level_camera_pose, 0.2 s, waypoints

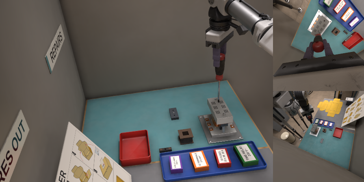R 225 496 927, 0 100 0, -63 0 -78, 31. Base. Camera 785, -7 53 84, 99 13 0
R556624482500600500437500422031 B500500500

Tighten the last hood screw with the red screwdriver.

R557624475500600501514501401022
